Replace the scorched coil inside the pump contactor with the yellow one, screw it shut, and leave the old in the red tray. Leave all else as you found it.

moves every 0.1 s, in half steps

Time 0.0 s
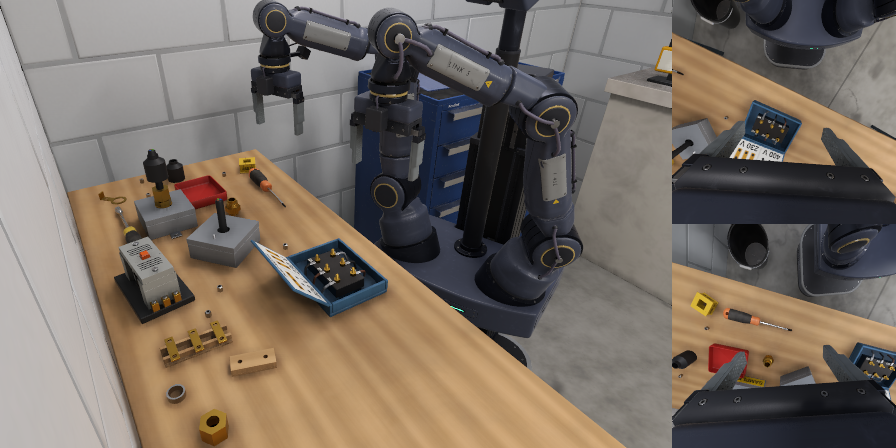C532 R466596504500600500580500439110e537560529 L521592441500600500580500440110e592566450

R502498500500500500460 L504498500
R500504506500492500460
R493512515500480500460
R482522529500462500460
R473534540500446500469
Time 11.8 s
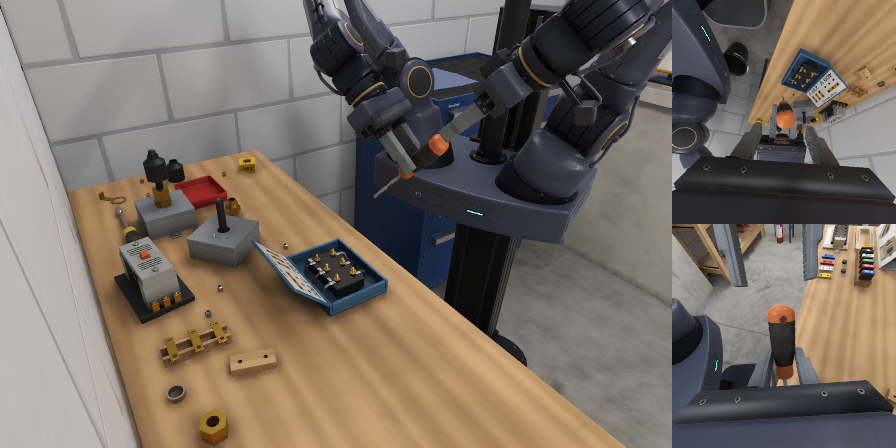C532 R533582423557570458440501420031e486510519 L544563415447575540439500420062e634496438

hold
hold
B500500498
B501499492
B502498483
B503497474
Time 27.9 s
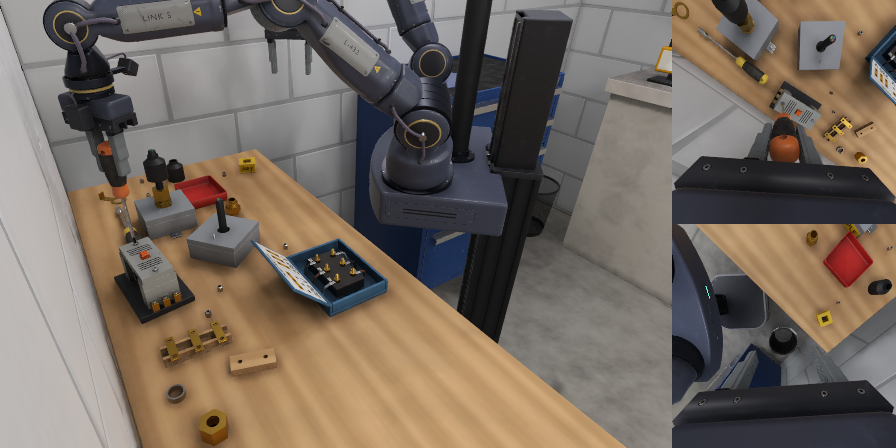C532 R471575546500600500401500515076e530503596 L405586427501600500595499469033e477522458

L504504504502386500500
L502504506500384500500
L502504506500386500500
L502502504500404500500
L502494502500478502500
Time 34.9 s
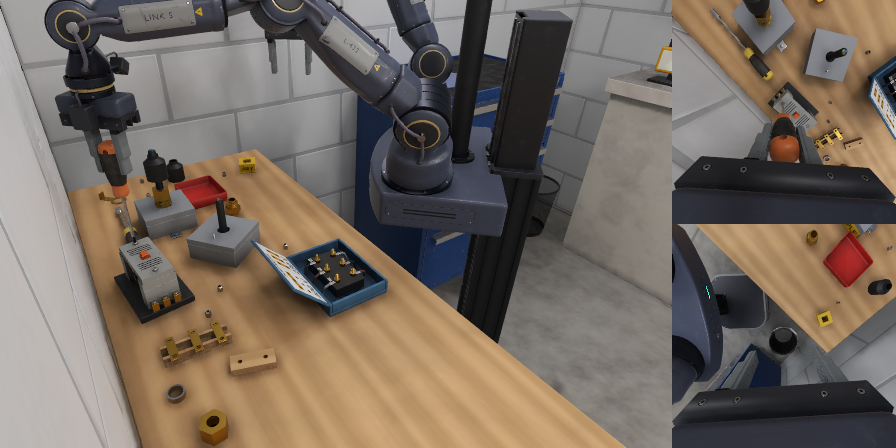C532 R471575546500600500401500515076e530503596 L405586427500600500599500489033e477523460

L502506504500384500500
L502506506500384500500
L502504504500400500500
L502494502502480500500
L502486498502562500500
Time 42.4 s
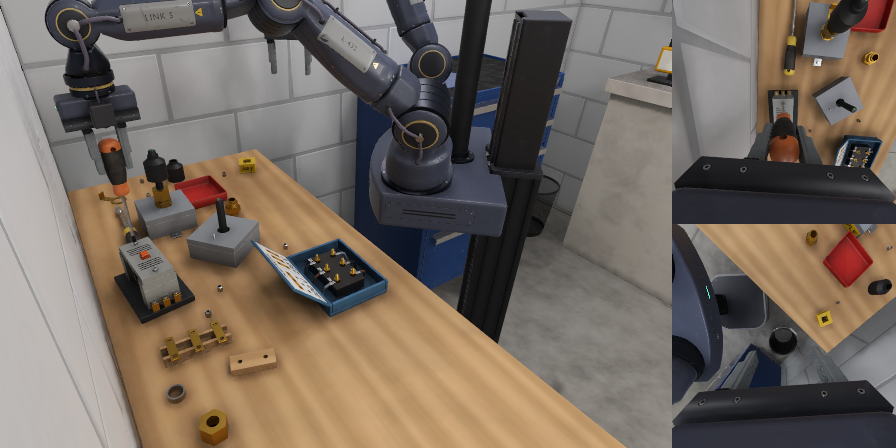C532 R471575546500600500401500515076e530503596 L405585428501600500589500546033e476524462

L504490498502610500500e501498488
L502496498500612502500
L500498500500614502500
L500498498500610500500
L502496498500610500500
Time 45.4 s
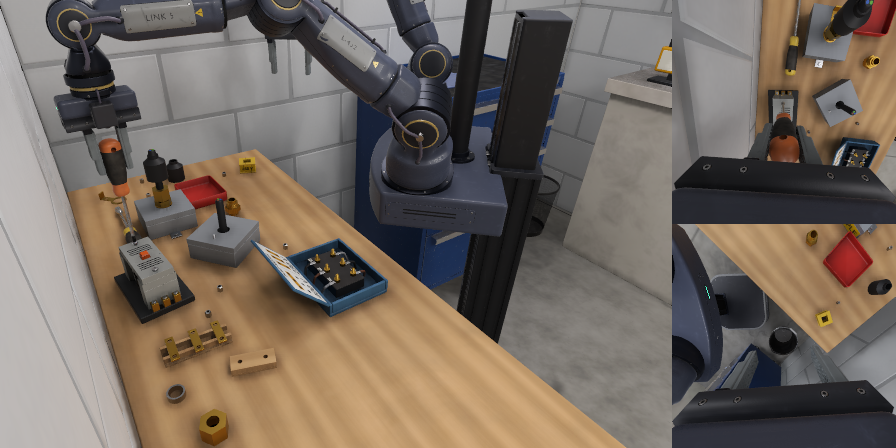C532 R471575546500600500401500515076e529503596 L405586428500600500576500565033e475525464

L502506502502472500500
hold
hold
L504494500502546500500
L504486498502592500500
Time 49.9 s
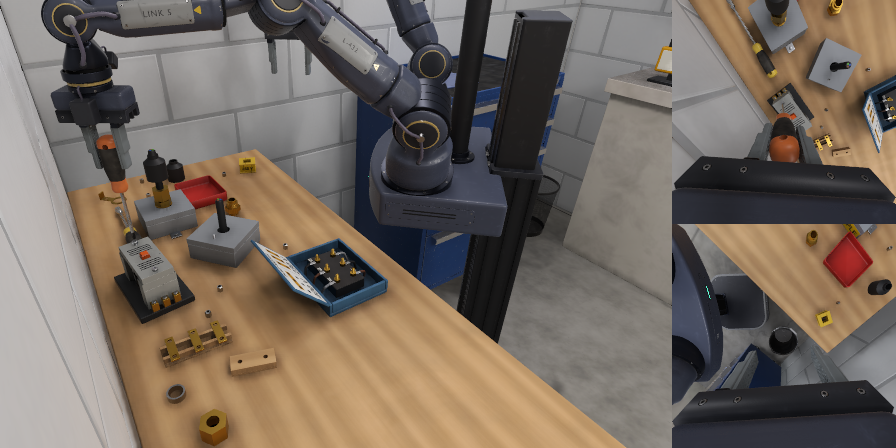C532 R471575545500600500401500515076e530503596 L405584427501600500599499486033e476523460

L500498500500612500500
L502498500500612500500
L502498500500614500500
L500498500500610500500
L500496500500610500500
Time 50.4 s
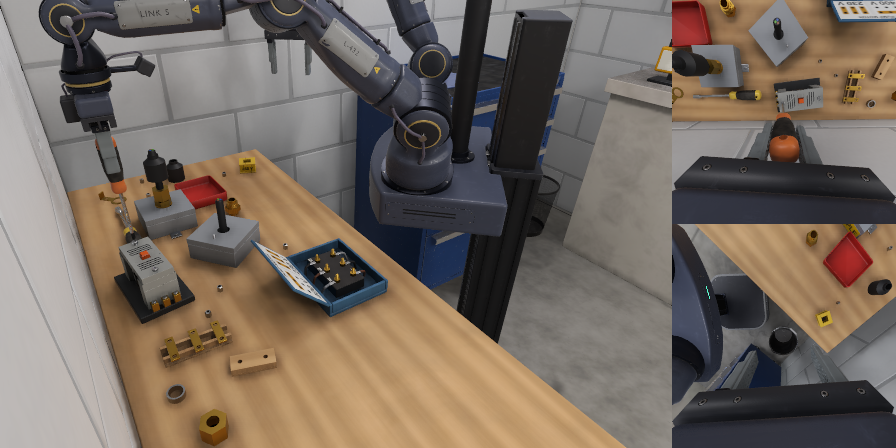C532 R471575545500600500401500515076e530503596 L404584427501600500536499407033e477523456

L500496502500612500500
L500496504500610500500
L502500504500610500500e501502492
L502510504502614500500
L502518502500598500500
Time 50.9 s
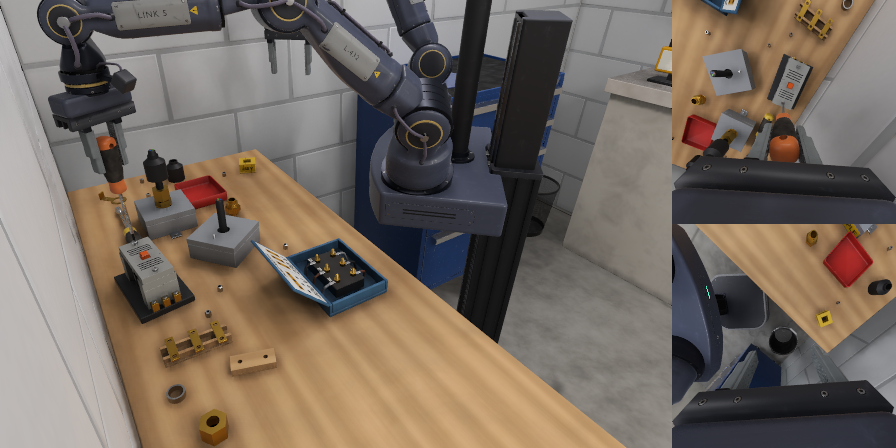C532 R471575546500600500401500515076e530503596 L404585427501600500437500423033e478523453

L502512500500520502500
L504506498500438500500
L504506498500402500500
L504506500500392500500
L504506500500390500500e490506521
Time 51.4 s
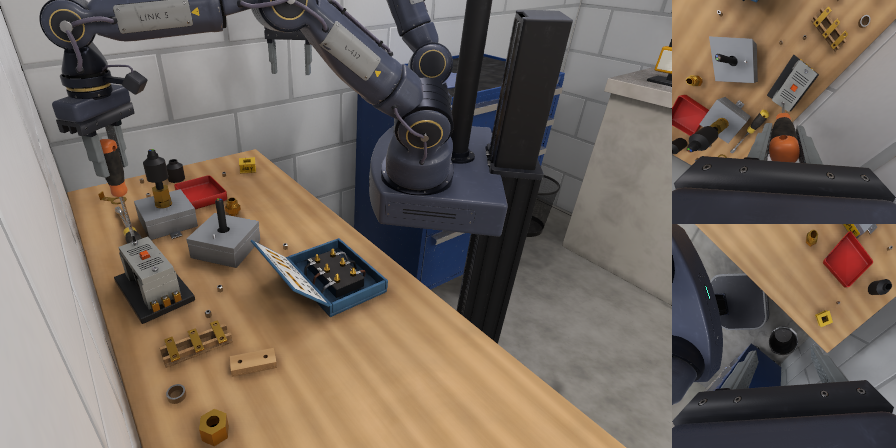C532 R471575546500600500401500515076e529503596 L404586427500600500474500403033e478522454

L504506500500392500500
L504506502500394498500
L506506502500392498500
L506506502500392500500
L506506502500390500500
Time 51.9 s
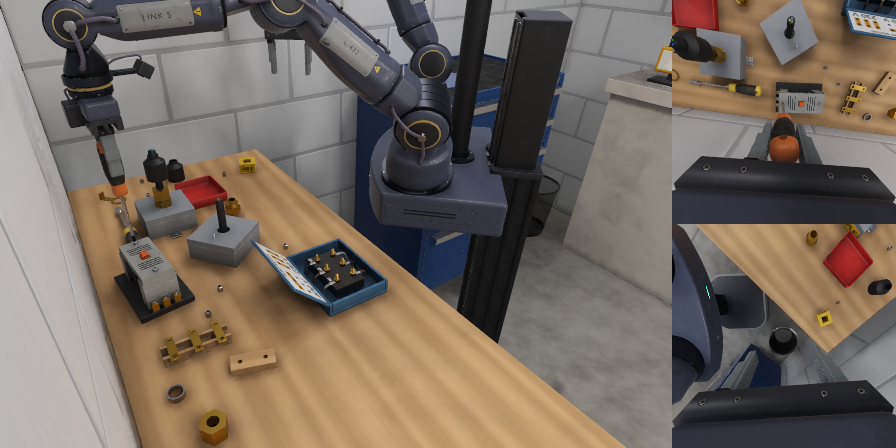C532 R471575546500600500401500515076e529503596 L405586427500600500567500425033e477523458

L504506504500390498500
L504506504500394498500
L504506504500392500500
L504506504502398500500e490508521
L504506504502434500500
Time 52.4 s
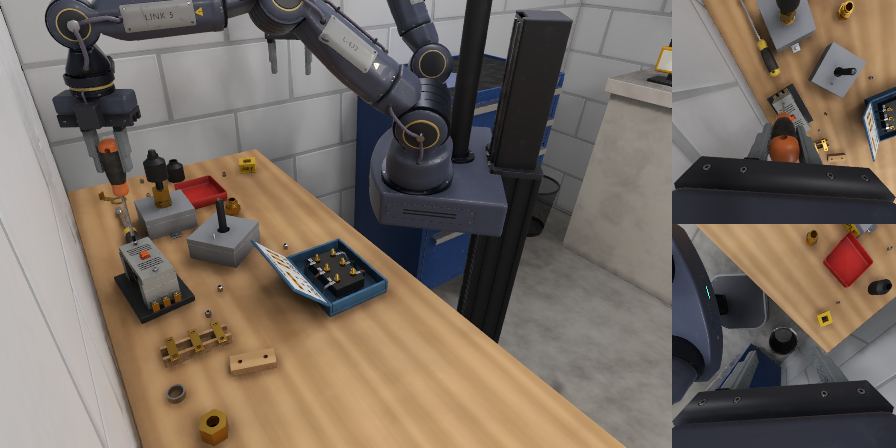C532 R471575546500600500401500515076e529503596 L405586428500600500599500514033e475524462

hold
hold
L502506502
L502504502
L502496502
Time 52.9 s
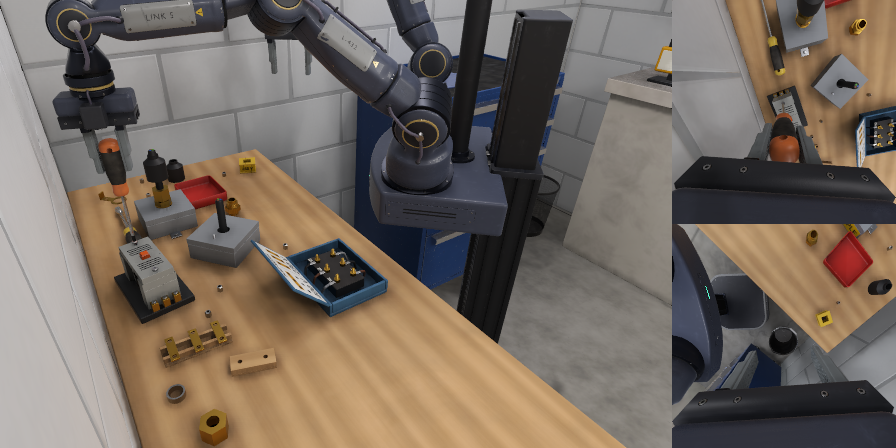C532 R471575546500600500401500515076e529503596 L405586428500600500597500524033e475524463

L502482502
L504462502
L504446500500502500500
L506442494500514500500
L511444489500528500500
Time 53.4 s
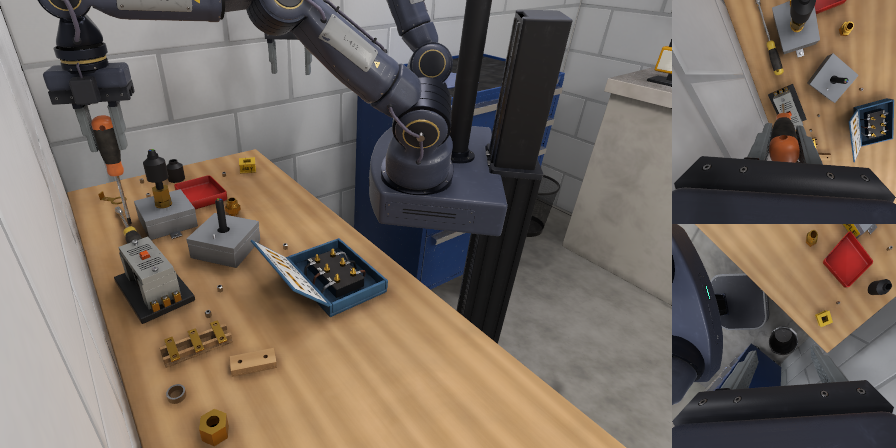C532 R471575546500600500401500515076e530503596 L406574427500600500599500517033e476523461

L515462485500542500500
L517482481500556500500
L522494474500574500500
L529496468500592500500
L531496464500604500500
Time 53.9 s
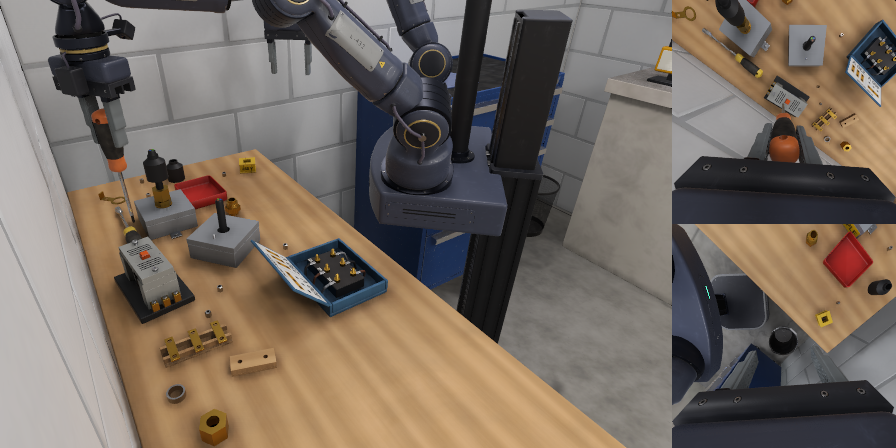C532 R471575545500600500401500515076e530503596 L411571420501600500587499451033e480520456

L533496462500608502500
L533496462500608500500
L531496464500608500500
L527504468500604500500e515492483
L524516474500600500500e515494487
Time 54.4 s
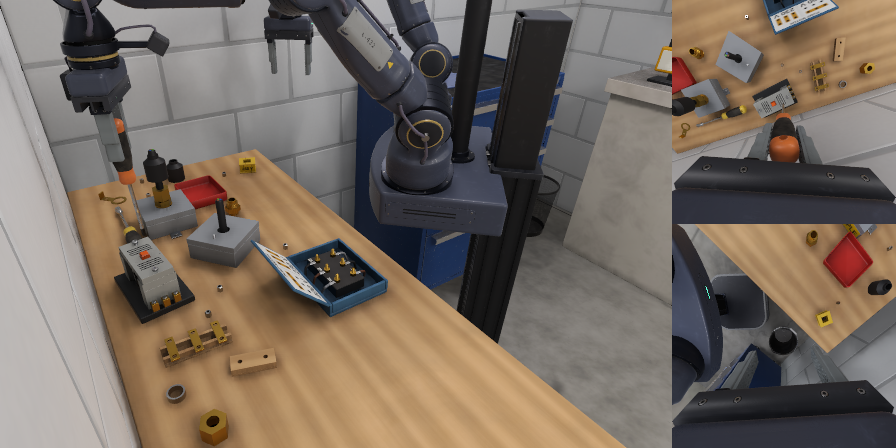C532 R471575545500600500401500515076e529503596 L418572410501600500505500400033e486515449

L515532485498588500500e511496489
L509542493498576500500e507498490
L504538498500556500500e502500494
L504526500500536502500e500502496
L504514502500520502500e500502498
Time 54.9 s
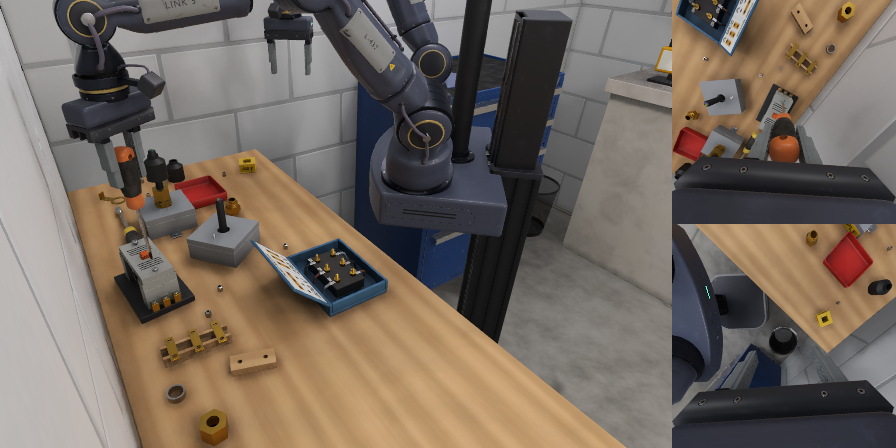C532 R471575545500600500401500515076e529503596 L420582408500600499452499412033e488514447

Le498502500
hold
L502496502500500500500
hold
L504500502
L504508502
L504516502
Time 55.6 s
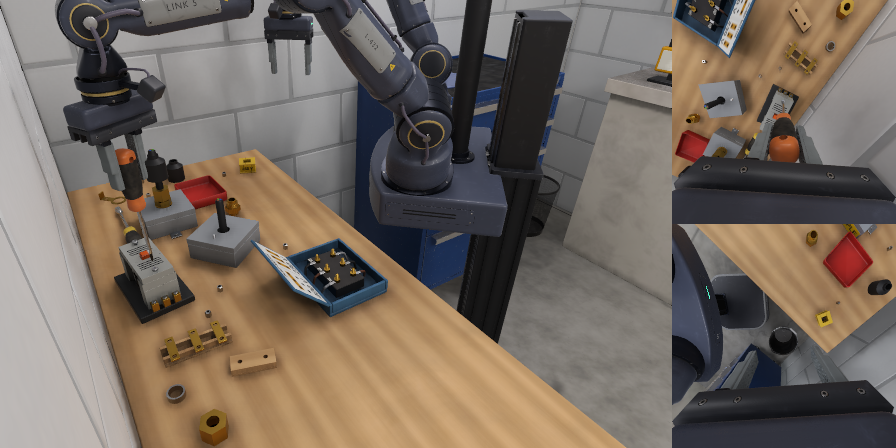C532 R471575545500600500401500515076e530503596 L420582408500600500451500413033e488515447

L502520502
L502516502
L504514500
L504514500500492500500
L504512500500452500500
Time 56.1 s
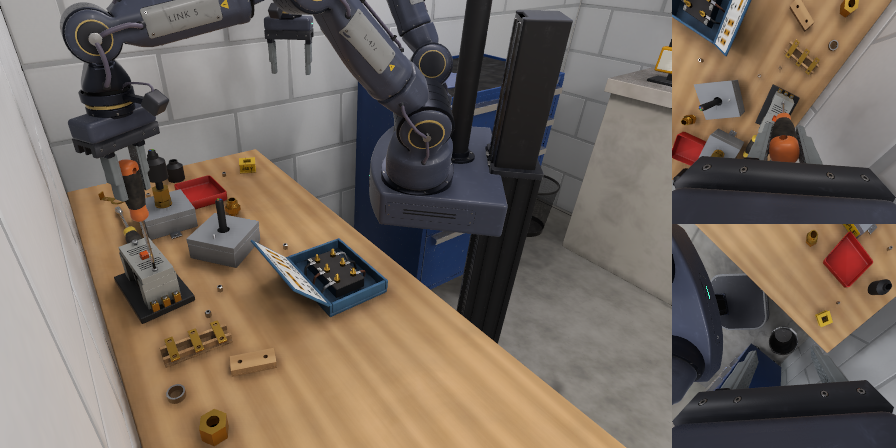C532 R471575546500600500401500515076e530503596 L420586408500600500453499412033e487515447

L504512500502408500500
L504512500502388498500
L502512502502380498500
L504512502500380498500
L504512504500380500500e484508527
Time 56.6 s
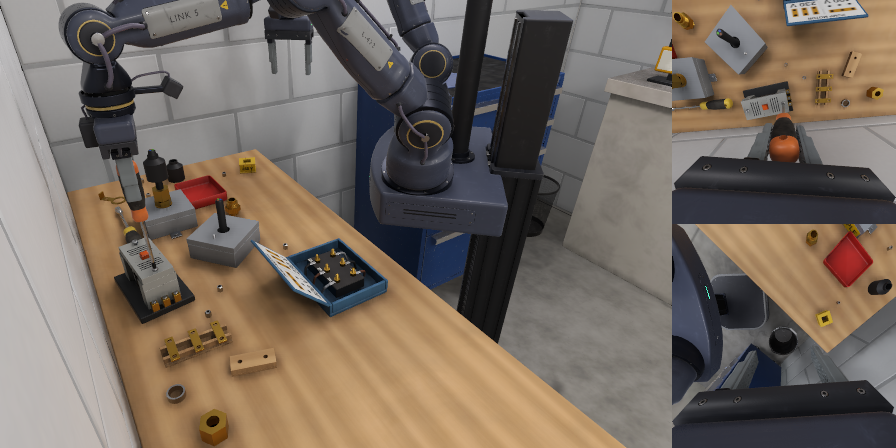C532 R471575546500600500401500515076e529503596 L420587408500600500548500412033e485516451

L504510502502380500500e482508527
L504510504502384500500e482510525
L502510504500382500500
L502508504500380500500
L502508504500382500500
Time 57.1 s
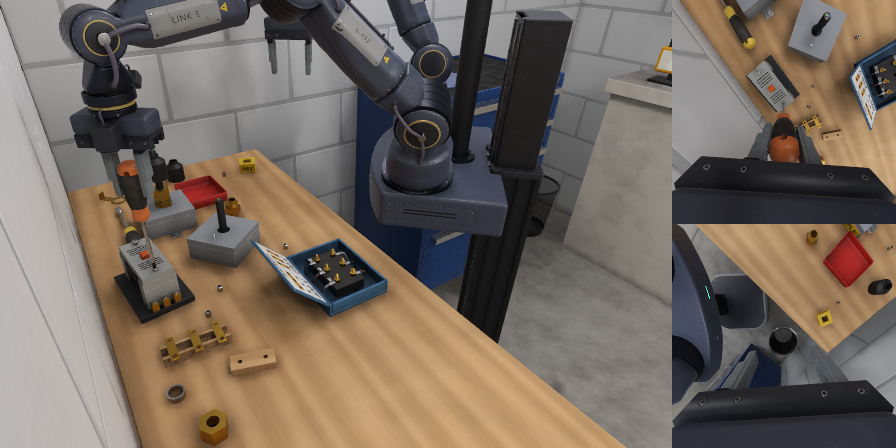C532 R471575546500600500401500515076e529503596 L421587408500600499600500505033e481518457

L502506504500390502500
L502506502500432502500
L500506502502476502500
hold
hold
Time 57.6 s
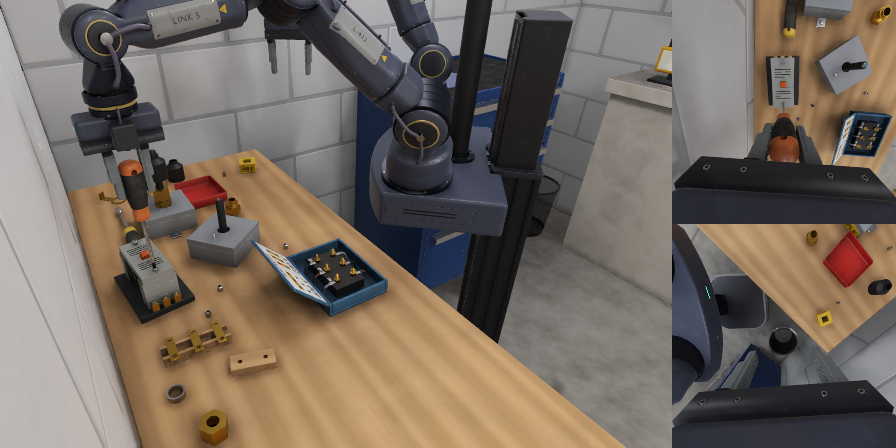C532 R471575546500600500401500515076e529503596 L421587408500600500584500554033e480519459

L502494500500546500500
L502486498500594500500
L502484498502610502500e513490481
L502490498502608502500e509494483
L502496500500610500500
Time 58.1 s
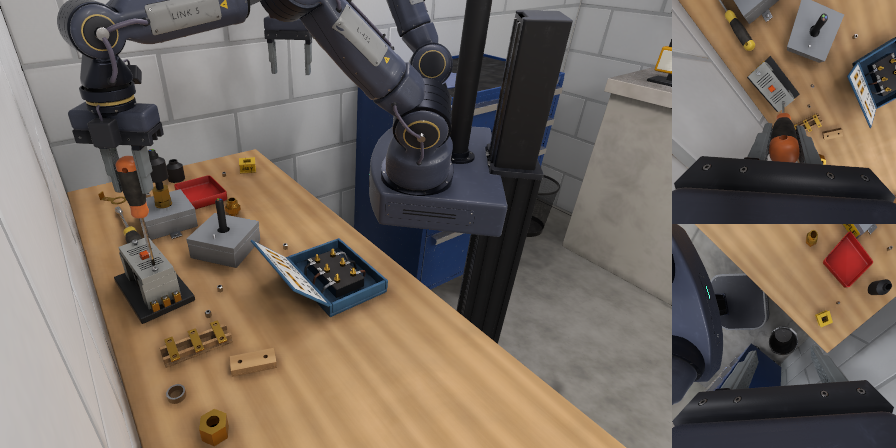C532 R471575545500600500401500515076e530503596 L421585408500600500598500481033e483517456

L500498500500610500500
L500498500500610500500
L502496500500612500500
L502496502500610500500
L500498504500610502500
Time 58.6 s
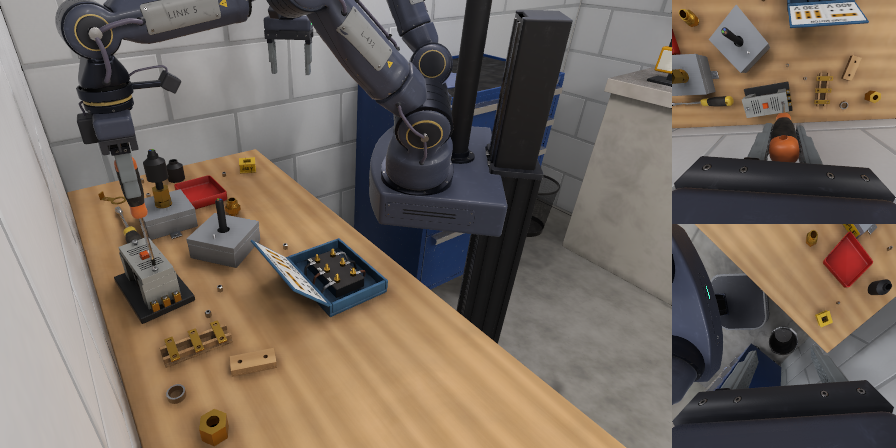C532 R471575545500600500401500515076e530503596 L420585408500600500532500405033e486516450

L500498502500608502500e505500488
L502496504500612500500
L502498504500612500500
L502500502500610500500
L502508504500612500500
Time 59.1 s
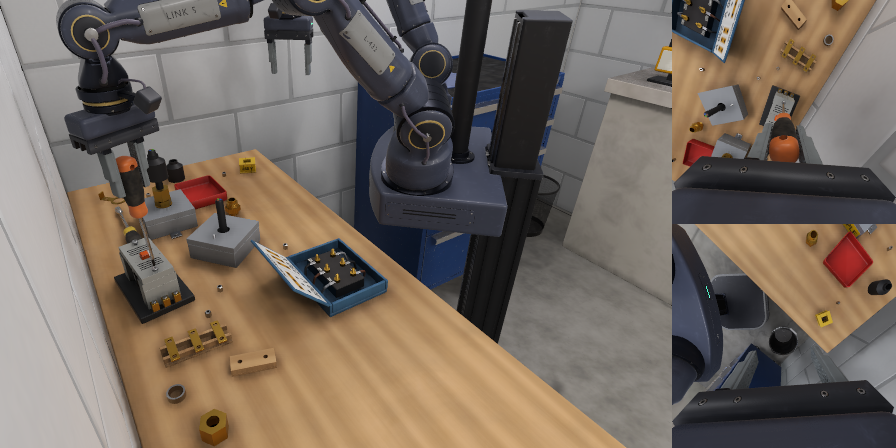C532 R471575545500600500401500515076e530503596 L420585408501600500434501425033e488515445

L502516504500596502500
L504512500500516502500
L504506500500434500500
L502506500500396498500e484504523
L502506500500388498500
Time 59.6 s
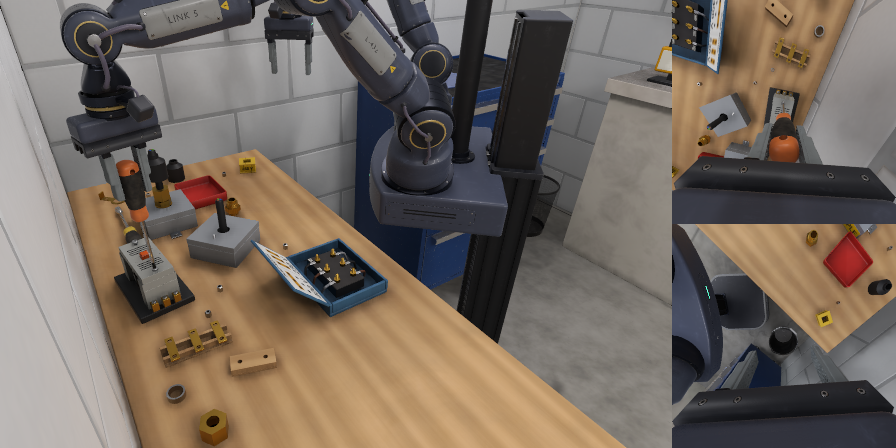C532 R471575545500600500401500515076e529503596 L420587408500600500437500422033e487515446

L504506500500386500500
L506506500500384500500
L504506500500386500500
L504506500500386498500
L504506502500386498500e484510525
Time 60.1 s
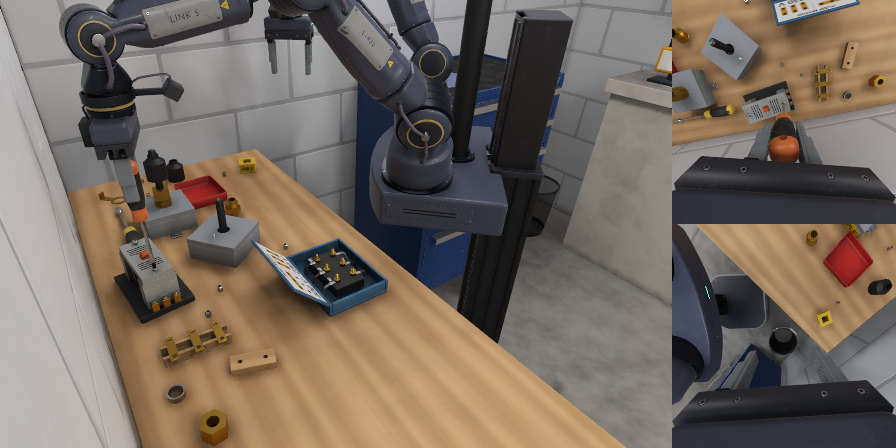C532 R471575546500600500401500515076e529503596 L420587408500600500536500407033e485516450

L506504502500386500500
L506504504500388500500
L504504502500386500500
L504504504500384500500
L504504504500388500500e480514525
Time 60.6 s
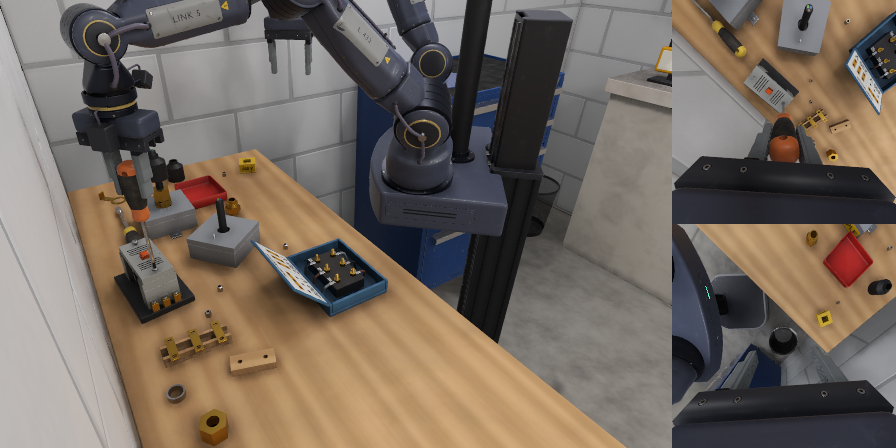C532 R471575546500600500401500515076e529503596 L421587408500600500599500485033e483517456

L502504504500384500500
L502504504500400500500
L502494502500478500500
L502484498500562500500
L502484498502602500500
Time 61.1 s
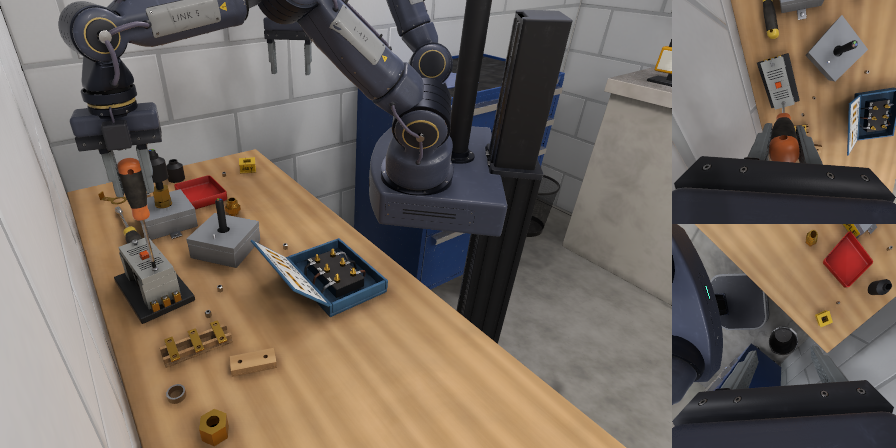C532 R471575545500600500401500515076e530503596 L421586408500600500597500523033e481518458

L502490498502610500500e509494481
L500496500500612502500e507496485
L500498500500612502500
L500498502500612500500
L500496500500612500500
